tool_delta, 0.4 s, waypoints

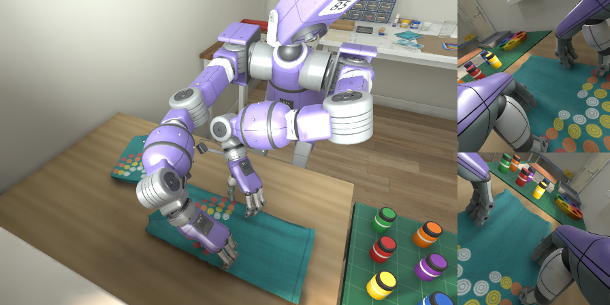R -35 591 299, 4 100 -1, 90 -4 -43, 52, tips 15 14 125, 21 80 126, 4 80 125, -13 81 121. L 29 591 429, -9 99 -13, -63 4 77, 53, tips 15 -13 124, 21 -80 125, 4 -81 125, -13 -81 122. Base. Camera 1404, 0 67 74, 100 1 0

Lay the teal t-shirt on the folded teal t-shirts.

R500500513500500500499t500500500m500501500r499500501 L501500511500500500501t500500500i500499500m500500500r500500500 B500500500
